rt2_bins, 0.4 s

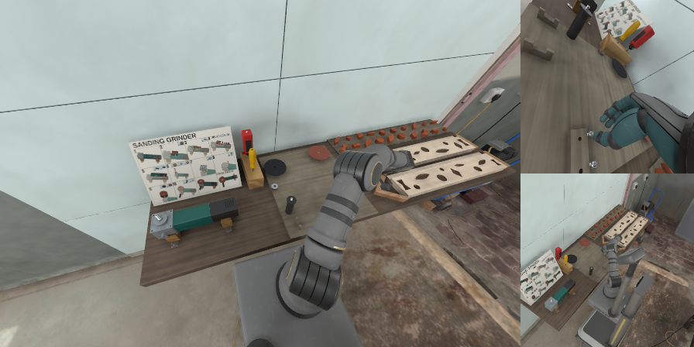R 363 -365 60, 5 -4 -100, 69 72 0, 17, tips 12 25 105, 18 54 105, 3 55 106. Base. Camera 14 136 675, 63 -17 -76, -27 -96 0

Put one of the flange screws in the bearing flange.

0 127 128 127 129 128 130 201 128 128 128 128 128 128 128 128 128 128 128 128
